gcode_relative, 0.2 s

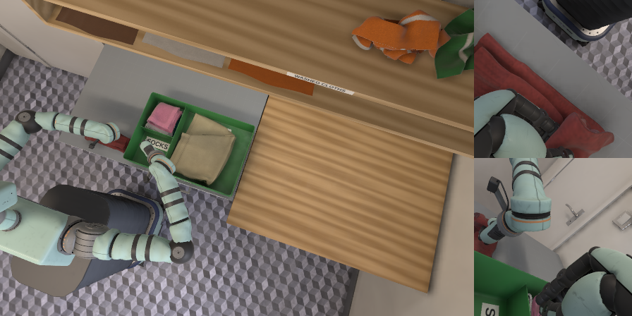R 457 -246 973, 17 26 -95, 52 79 31, 0, tips 10 36 102, 18 41 105, 3 42 105. L 454 63 830, 4 93 -36, 0 36 93, 5, tips 13 -28 104, 18 -44 105, 4 -47 105. Base. Camera 322 -680 2073, 19 7 -98, 34 -94 0

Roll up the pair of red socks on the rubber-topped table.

T2 G91 G1 X0.2 Y1.1 Z3.1 A0.0 B0.0 C0.0 S36.8
T2 M100 (thumb) -0.4 15.3 1.6
T2 M100 (index) -0.4 -14.6 0.0
T2 M100 (middle) 0.2 -8.3 0.3
